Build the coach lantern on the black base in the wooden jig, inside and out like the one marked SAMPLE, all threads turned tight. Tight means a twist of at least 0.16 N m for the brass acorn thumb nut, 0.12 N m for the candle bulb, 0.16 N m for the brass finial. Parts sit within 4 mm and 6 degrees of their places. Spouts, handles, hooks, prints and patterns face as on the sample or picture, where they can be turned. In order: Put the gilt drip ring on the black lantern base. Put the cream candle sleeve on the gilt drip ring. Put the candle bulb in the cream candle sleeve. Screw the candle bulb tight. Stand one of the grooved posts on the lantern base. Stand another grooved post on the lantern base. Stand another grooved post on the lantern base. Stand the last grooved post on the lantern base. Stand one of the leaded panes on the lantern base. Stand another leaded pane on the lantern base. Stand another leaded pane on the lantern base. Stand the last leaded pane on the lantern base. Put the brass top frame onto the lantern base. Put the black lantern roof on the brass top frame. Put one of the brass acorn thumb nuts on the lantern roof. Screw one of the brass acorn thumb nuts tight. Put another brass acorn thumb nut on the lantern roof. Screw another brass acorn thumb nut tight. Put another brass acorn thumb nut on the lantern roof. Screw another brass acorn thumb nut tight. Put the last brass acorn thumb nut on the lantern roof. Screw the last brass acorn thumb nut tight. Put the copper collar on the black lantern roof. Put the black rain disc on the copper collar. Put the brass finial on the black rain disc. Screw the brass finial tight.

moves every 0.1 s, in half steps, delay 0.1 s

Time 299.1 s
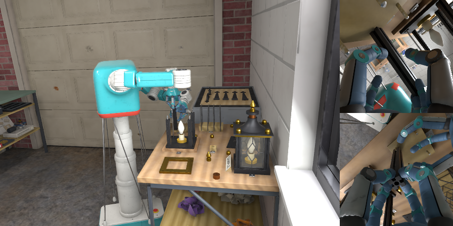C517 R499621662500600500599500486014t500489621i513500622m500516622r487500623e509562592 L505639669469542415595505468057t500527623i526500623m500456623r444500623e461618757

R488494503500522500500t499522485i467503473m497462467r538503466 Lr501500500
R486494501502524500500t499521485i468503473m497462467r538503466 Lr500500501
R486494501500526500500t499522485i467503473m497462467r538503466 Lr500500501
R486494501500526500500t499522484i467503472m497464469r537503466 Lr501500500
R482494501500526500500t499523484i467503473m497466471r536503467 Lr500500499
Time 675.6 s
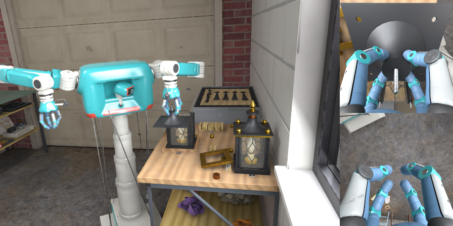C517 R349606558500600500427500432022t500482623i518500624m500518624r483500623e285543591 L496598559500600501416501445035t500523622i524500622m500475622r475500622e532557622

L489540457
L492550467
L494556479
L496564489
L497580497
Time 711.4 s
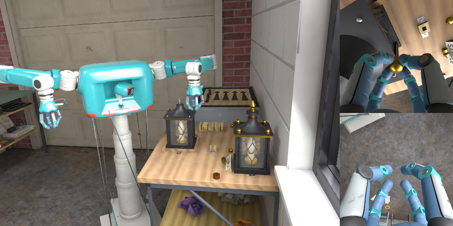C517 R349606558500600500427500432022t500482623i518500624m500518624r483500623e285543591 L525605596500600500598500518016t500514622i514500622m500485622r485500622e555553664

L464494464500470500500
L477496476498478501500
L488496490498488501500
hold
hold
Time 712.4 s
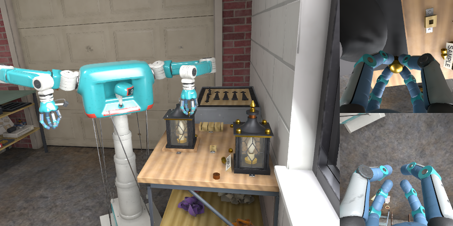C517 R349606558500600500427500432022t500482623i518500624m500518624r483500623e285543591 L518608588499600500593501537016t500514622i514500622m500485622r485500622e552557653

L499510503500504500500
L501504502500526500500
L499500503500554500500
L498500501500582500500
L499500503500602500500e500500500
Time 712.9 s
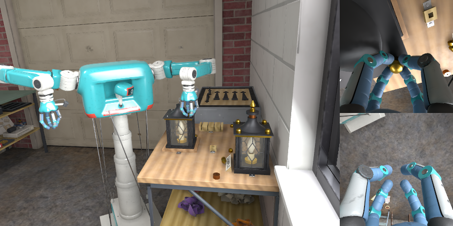C517 R349606558500600500427500432022t500482623i518500624m500518624r483500623e285543591 L518610588500600500599500511015t500514622i514500622m500485622r485500622e552558653

L499500503500612500500
L499500503500614500500
L499498503502614499500
L499498503502614499500
L499498503501614502500
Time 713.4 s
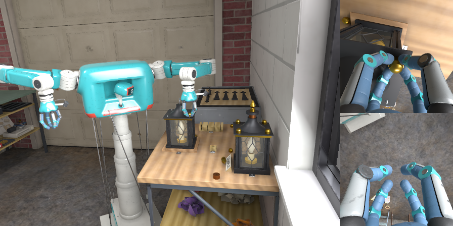C517 R349606558500600500427500432022t500482623i518500624m500518624r483500623e285543591 L518610588500600500561500421015t500514622i514500622m500485622r485500622e552558653

L499498504501614502500
L499498504500614500500
L499498504500612500500
L499498504500612500500e501498502
L501498504502614499500
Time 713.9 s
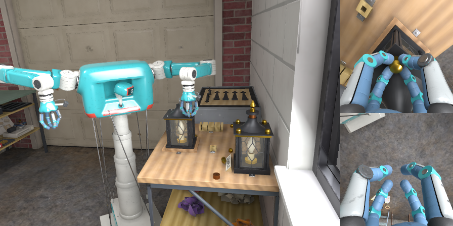C517 R349606558500600500427500432022t500482623i518500624m500518624r483500623e285543591 L518610588499600500463499407015t500514622i514500622m500485622r485500622e552559653

L501498504502614499500
L501498504500612500500
L501498504500614500500
L501498504500614500500t500480487i472501481m500527482r529501480
L501498504500614500500
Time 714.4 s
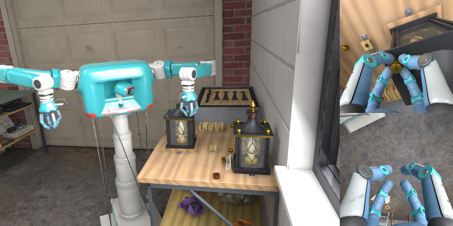C517 R349606558500600500427500432022t500482623i518500624m500518624r483500623e285543591 L518610588500600500401500486015t500514622i514500622m500485622r485500622e552560653

L501498504500612500500
L503498503500612500500i472501481r529501480
L503498501500614500500i472501481r529501480
L503498501500614500500i472501481r529501480
L503498501500614500500i472501481r529501480e499494503
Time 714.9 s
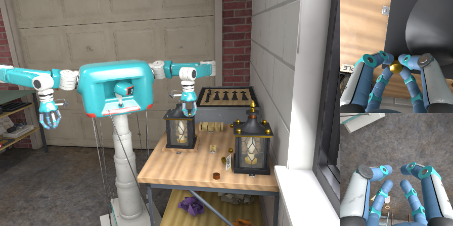C517 R349606558500600500427500432022t500482623i518500624m500518624r483500623e285543591 L518610588499600500438500579015t500514622i514500622m500485622r485500622e552561653

L503498501500612500500i472501481r529501480
L501498502500610500500i472501481r529501480
L501498502500594500500i472501481r529501480
L501498502500572500500i472501481r529501480
L500498500500540500500i472501481r529501480
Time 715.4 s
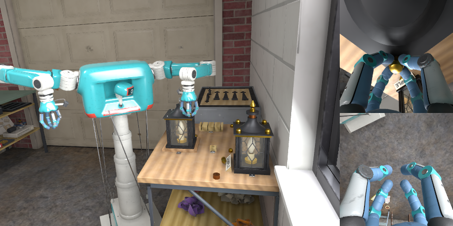C517 R349606558500600500427500432022t500482623i518500624m500518624r483500623e285543591 L518610588500600500527500596015t500514622i514500622m500485622r485500622e552560653

L500498500500514500500i472501481r529501480
Li472501481r529501480
Li472501481r529501480
Lt500484491i478501486m500522487r523501486
L501498502500498500500t500494497i492500496m500508496r508500496
L501498502500496500500t500501500i501500500m500499500r499500500
L500498500500496500500t500502500i502500500m500498500r498500500
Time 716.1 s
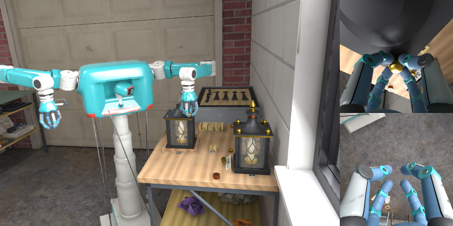C517 R349606558500600500427500432022t500482623i518500624m500518624r483500623e285543591 L518610588500600500538500593016t500514622i515500622m500484622r485500623e552561653

L500498500500494500500t500503500i503500500m500497500r497500500
L501498502500484500500t500504500i503500500m500497500r497500500
L499496503500466500500t500506500i506500500m500494500r495500500
L499496503500434500500m500496500
L498496501499404498500
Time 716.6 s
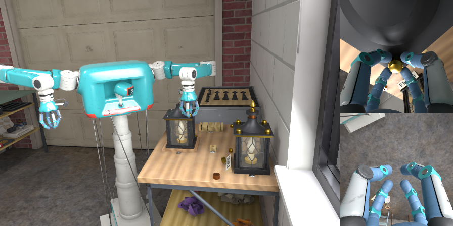C517 R349606558500600500427500432022t500482623i518500624m500518624r483500623e285543591 L518610589500600500524500597026t500519623i519500623m500480623r480500623e552561653

L500496500499390498500r498500500
L501498502498388501500
L499498503498388501500t500501500
L499498503500386500500
L498496501500386500500e501494502
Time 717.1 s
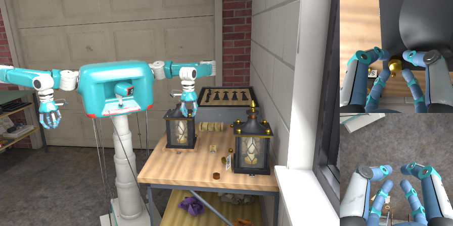C517 R349606558500600500427500432022t500482623i518500624m500518624r483500623e285543591 L518610589500600500434500575032t500523623i523500623m500477623r477500623e552561653

L500498500499386498500
L501498502499388498500
L499498503500388500500
L499496503498386501500
L501496502497386499500
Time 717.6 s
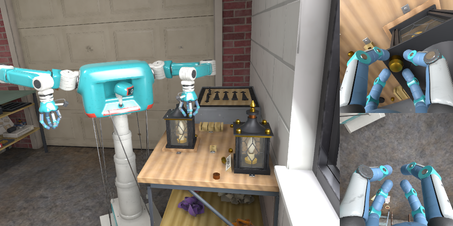C517 R349606558500600500427500432022t500482623i518500624m500518624r483500623e285543591 L518610589500600500402500481033t500523623i523500623m500477623r477500623e552560653

L501498502499388498500e501494502
L500498500500386500500
L500498500500386500500
L499498503500388500500
L499498503500388500500
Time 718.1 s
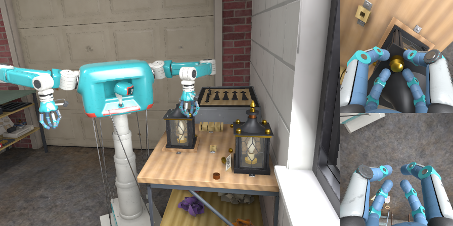C517 R349606558500600500427500432022t500482623i518500624m500518624r483500623e285543591 L518610588500600500467500405033t500523623i523500623m500477623r477500623e552559653

L498496501499388498500
L500496500499386498500e501494502
L500498500499386498500
L501498502498388501500
L499498503498388501500
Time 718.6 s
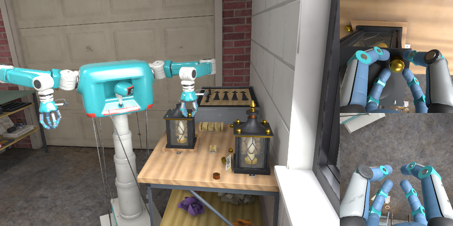C517 R349606558500600500427500432022t500482623i518500624m500518624r483500623e285543591 L518610588500600500566500424033t500523623i523500623m500477623r477500623e552558653

L499496503500386500500
L498496501500386500500e500492500
Re500504500 L500498500500386500500
L501498502500388500500
L499498503500398500500e501496502
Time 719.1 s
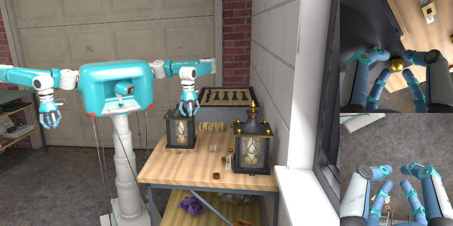C517 R349606558500600500427500432022t500482623i518500624m500518624r483500623e285543591 L518609588500600500598500518033t500523623i523500623m500477623r477500623e552557653

L498494501499416498500
L499498503500450500500
L499500503500482500500
hold
hold
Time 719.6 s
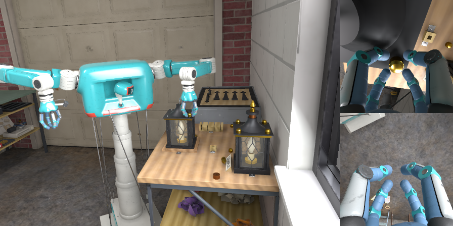C517 R349606558500600500427500432022t500482623i518500624m500518624r483500623e285543591 L518610589500600500570500571033t500523623i523500623m500477623r477500623e552557653

L500496500500502500500t500497500i497500500m500503500r503500500
L500496500500504500500t500496500i496500500m500504500r504500500
L499498503500504500500i496500500
L499498503500504500500t500496500i496500500m500504500r504500500
L501498502500504500500t500496500i496500500m500504500r504500500
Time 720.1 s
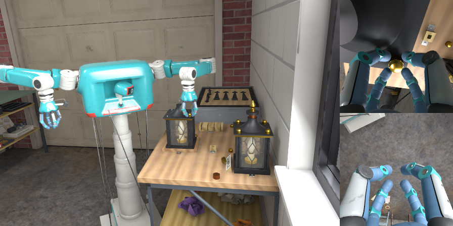C517 R349606558500600500427500432022t500482623i518500624m500518624r483500623e285543591 L518610588500600500571500570026t500520623i520500623m500480623r480500623e552557653

L500498500500504500500t500496500i496500500m500504500r504500500
L500498500500504500500t500496500i495500500m500499500r504500500
L499498503500508500500t500496500i495500500m500499500r500500501
L499496503500526500500t500491495i485500492m500515492r515500492
L501498502500550500500t500483489i474500482m500527483r527500482
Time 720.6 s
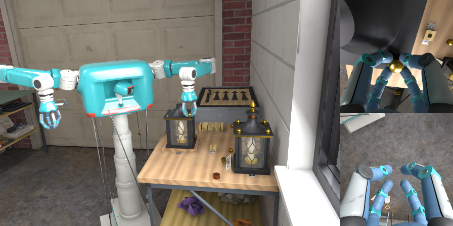C517 R349606558500600500427500432022t500482623i518500624m500518624r483500623e285543591 L518610589500600500575500567021t500515623i516500624m500482623r483500624e552557653

L500498500500578500500t500481487i472500479m500529481r530500478
L500496500500600500500t500482489i474500482m500527483r528500481
L498494501500610500500t500483489i474500482
L498494501500614500500
L498494501500614500500
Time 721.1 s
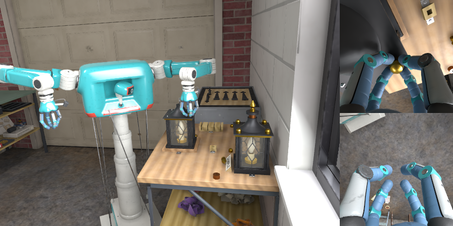C517 R349606558500600500427500432022t500482623i518500624m500518624r483500623e285543591 L518610588500600500600500499016t500514622i514500622m500484622r485500622e552558653

L499494503500614500500t500480487i471500478m500529480r531500478
L499494503500614500500t500478484i468500474m500532476r534500473
L497494503500612500500t500476482i466500471m500535473r536500470
L497494503500612500500
L497494503502614499500e500496500
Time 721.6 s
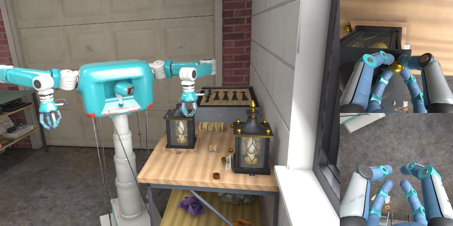C517 R349606558500600500427500432022t500482623i518500624m500518624r483500623e285543591 L519610588500600500549500413015t500513622i514500622m500485622r485500622e552559653

L498494505502614499500
L499494504501614502500
L499494504501614502500
L499492504500612500500
L499492504500612500500
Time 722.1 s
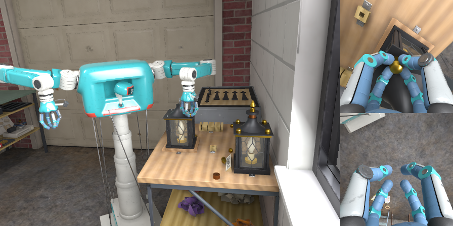C517 R349606558500600500427500432022t500482623i518500624m500518624r483500623e285543591 L518610588499600500449500414015t500513622i514500622m500485622r485500622e552559653

L500494506500612500500
L500494506500614500500
L500492506500614500500
L501492504502612499500
L501492504502612499500
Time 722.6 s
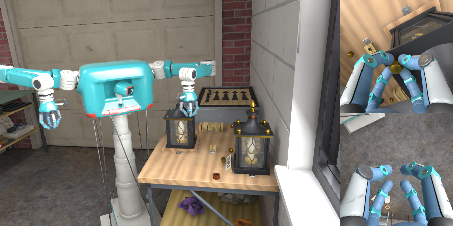C517 R349606558500600500427500432022t500482623i518500624m500518624r483500623e285543591 L518610588500600500400500500015t500513621i514500622m500485622r485500622e552560653

L501492504500614500500
L501492504500614500500
L501492504500614500500e499494503
L501492504500614500500e501494502
L501492502500612500500e501498502
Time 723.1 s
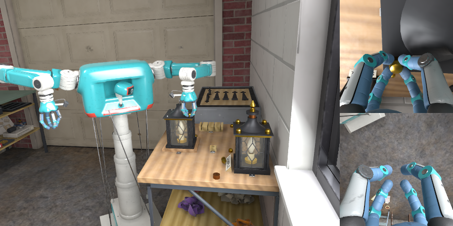C517 R349606558500600500427500432022t500482623i518500624m500518624r483500623e285543591 L518610588500600500450500587015t500513621i514500622m500485622r485500622e552561653

L501492502500610500500e500500500
L501492502500590500500e500500500
L501492502502566499500e499498498
L501492502500536500500
Li466501471m499535473r536501470
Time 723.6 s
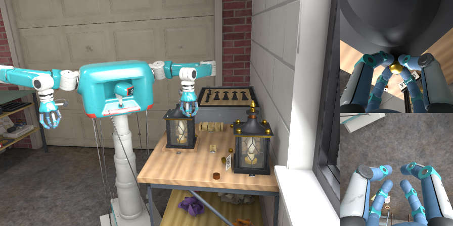C517 R349606558500600500427500432022t500482623i518500624m500518624r483500623e285543591 L518610589500600500534500594015t500513621i514500622m500485622r485500622e552561653

hold
Li466501471m499535473r536501470
Lt500481488i472501479m499528481r529501479
L500492500499498498500t500493497i489500495m500511496r511500495
L500492500499496498500t500501500i501500500m500499500r499500500
L501494502500496500500t500502500i502500500m500498500r498500500
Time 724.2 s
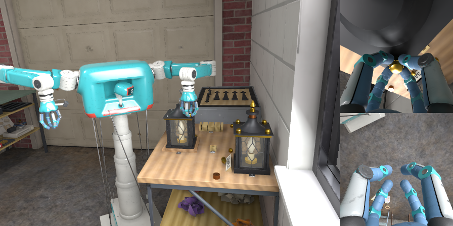C517 R349606558500600500427500432022t500482623i518500624m500518624r483500623e285543591 L518610589500600500538500592017t500514622i515500623m500484623r485500623e553561653

L501496502500494500500t500503499i502500499m500497499r497500499
L499498503502482499500t500503499i503500499m500497499r497500499
L499498503502466499500t500506500i506500500m500495500r495500500
L498498501500434500500t500505501m500496501r495500501
L498498501500404500500
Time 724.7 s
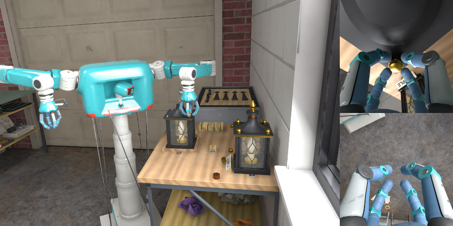C517 R349606558500600500427500432022t500482623i518500624m500518624r483500623e285543591 L518610589500600500519500598028t500520622i520500622m500479622r480500622e552560653

L499498503500392500500t500502501
L501498502500388500500
L501498502497388499500m500499500
L501498502497386499500
L499498503500386500500e501494502
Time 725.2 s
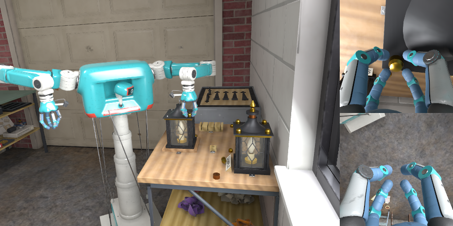C517 R349606558500600500427500432022t500482623i518500624m500518624r483500623e285543591 L518610588500600500427500569032t500523623i523500623m500477623r477500623e552560653

L498498501500386500500
L498498501500386500500
L499498503500388500500
L501496502497388499500
L500496500497386499500
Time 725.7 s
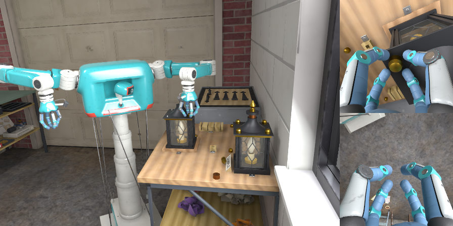C517 R349606558500600500427500432022t500482623i518500624m500518624r483500623e285543591 L518610589500600501404500472033t500523623i523500623m500477623r477500623e552560653

L498498501500386500500
Re501500502 L499498503500386500500e500492500
L501498502500386500500
L501496502499388498500
L500496500499388498500
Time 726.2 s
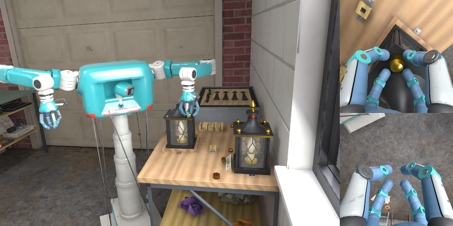C517 R349606558500600500427500432022t500482623i518500624m500518624r483500623e285543591 L518610589500600500476500403033t500523623i523500623m500477623r477500623e552559653

L498498501500386500500
L499498503500386500500
L501498502500386500500
L501498502499388498500
L499498503499386498500
